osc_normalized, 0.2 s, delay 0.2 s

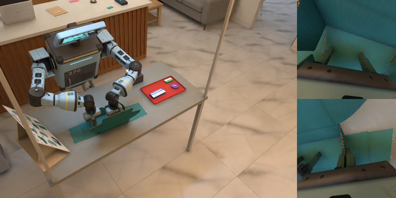R 528 -114 883, 14 0 -99, -5 -100 -1, 3. L 530 50 836, 13 0 -99, -2 -100 0, 78. Base. Camera 1580 -467 2178, -57 44 -70, 58 81 4

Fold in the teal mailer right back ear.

[0.000, 0.000, 0.000, 0.000, 0.000, 0.000, 0.93, 0.000, 0.000, 0.000, 0.000, 0.000, 0.000, -0.41, 0.000, 0.000, 0.000]
